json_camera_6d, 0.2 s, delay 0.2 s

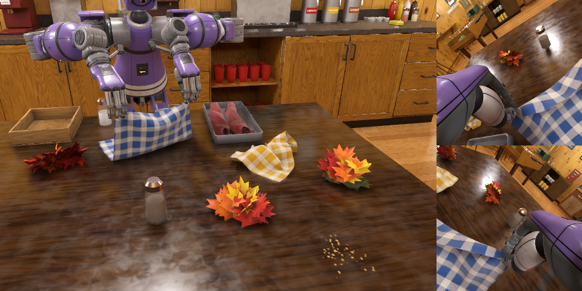R -282 -93 965, 3 92 39, 58 30 -76, 0, tips 16 43 123, 22 56 125, 4 54 124, -12 50 121. L -102 -150 1078, 3 92 39, -45 -33 83, 0, tips 16 -45 122, 21 -57 125, 5 -53 124, -13 -52 121. Base. Camera 1258, 0 -90 -44
{"right": {"position": [-0.282, -0.093, 0.965], "rotation": [0.817, -0.253, 0.518, 0.576, 0.305, -0.759], "gripper": 0.000, "thumb": [0.016, 0.043, 0.123], "index": [0.022, 0.056, 0.125], "middle": [0.004, 0.054, 0.124], "ring": [-0.012, 0.050, 0.121]}, "left": {"position": [-0.102, -0.150, 1.078], "rotation": [-0.891, 0.202, -0.406, -0.452, -0.334, 0.827], "gripper": 0.000, "thumb": [0.016, -0.045, 0.122], "index": [0.021, -0.057, 0.125], "middle": [0.005, -0.053, 0.124], "ring": [-0.013, -0.052, 0.121]}, "base": [0.000, 0.000, 0.000]}

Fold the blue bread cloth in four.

{"right": {"position": [-0.298, -0.086, 0.994], "rotation": [0.817, -0.253, 0.518, 0.576, 0.305, -0.759], "gripper": 0.000, "thumb": [0.017, 0.059, 0.115], "index": [0.020, 0.044, 0.121], "middle": [0.005, 0.050, 0.123], "ring": [-0.012, 0.050, 0.121]}, "left": {"position": [-0.118, -0.142, 1.108], "rotation": [-0.891, 0.203, -0.407, -0.453, -0.335, 0.826], "gripper": 0.001, "thumb": [0.018, -0.057, 0.116], "index": [0.020, -0.046, 0.121], "middle": [0.005, -0.051, 0.122], "ring": [-0.013, -0.052, 0.121]}, "base": [0.000, 0.000, 0.000]}
